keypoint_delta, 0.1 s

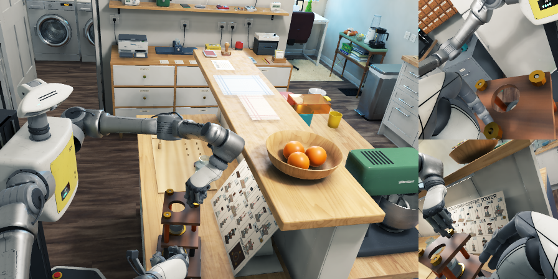R -56 798 719, -27 50 82, 95 0 31, 19, tips 16 33 134, 25 69 135, 6 68 135, -11 69 131. L 23 811 962, 0 100 0, 78 0 62, 11, tips 15 -31 134, 17 -68 135, 7 -49 68, -11 -47 60. Base. Camera 1888, 4 50 86, 100 -8 0

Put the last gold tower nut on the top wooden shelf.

R500500500496500499504500502t500500500i500500500m500500500r500500500 L499496501496501505508501494t500499499i500500500m500500500r500500500 B500500500
